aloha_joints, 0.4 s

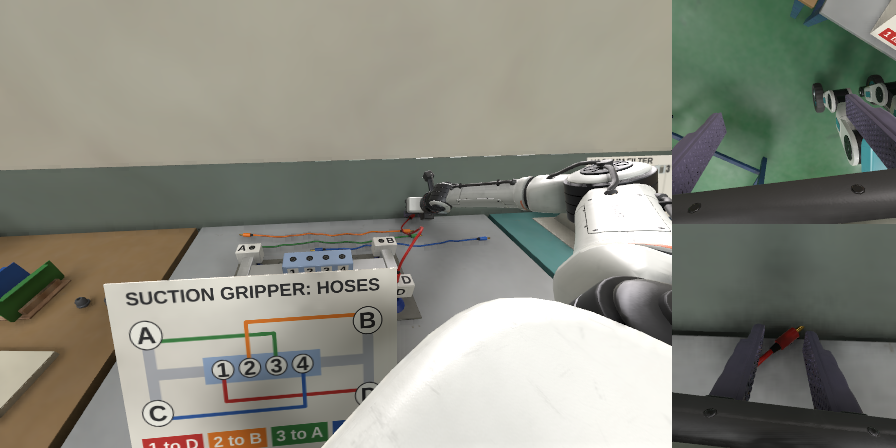R joints 95 86 -125 76 50 -29 -113, 477 -749 31, 52 -48 -71, -68 -73 0, 42. L joints 4 130 20 100 134 -102 21, 331 387 389, 0 0 -100, 0 -100 0, 128. Torso joints 401. Base. Head -41 37. Camera 136 -57 524, 60 -52 -61, -66 -75 0
[0.074, 2.263, 0.346, 1.741, 2.345, -1.788, 0.361, 1.00, 1.656, 1.498, -2.182, 1.323, 0.877, -0.504, -1.969, 0.33, 0.401, 0.000, 0.000, 0.000, -0.717, 0.650]

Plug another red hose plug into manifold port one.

[0.071, 2.265, 0.347, 1.740, 2.347, -1.788, 0.361, 1.00, 1.581, 1.444, -2.174, 1.258, 0.882, -0.456, -1.932, 0.33, 0.401, 0.000, 0.000, 0.000, -0.717, 0.650]
